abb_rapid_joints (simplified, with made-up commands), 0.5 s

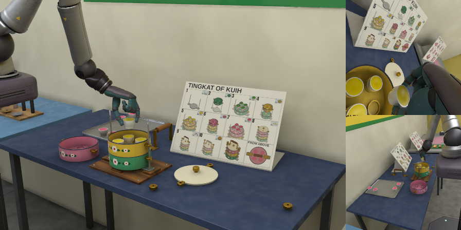R joints 67 47 25 130 26 -46 -47, 344 -318 193, -8 -29 -95, 74 -65 13, 23, tips 15 21 124, 15 73 125, 6 45 62, -10 42 56, -22 41 51. Torso joints 836. Base. Camera -695 -1316 659, 76 58 -30, 61 -79 -1
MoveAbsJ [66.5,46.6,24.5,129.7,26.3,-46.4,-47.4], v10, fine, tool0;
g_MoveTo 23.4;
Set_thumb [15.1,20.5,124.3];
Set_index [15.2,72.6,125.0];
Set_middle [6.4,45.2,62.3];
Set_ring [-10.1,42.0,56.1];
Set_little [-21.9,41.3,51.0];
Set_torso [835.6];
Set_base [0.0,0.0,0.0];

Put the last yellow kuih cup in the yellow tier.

MoveAbsJ [67.1,60.5,21.4,125.1,19.2,-55.1,-44.1], v150, fine, tool0;
g_MoveTo 8.0;
Set_thumb [16.0,32.1,122.3];
Set_index [16.9,62.7,123.4];
Set_middle [6.4,44.3,62.9];
Set_ring [-10.3,42.2,56.0];
Set_little [-21.2,40.5,51.7];
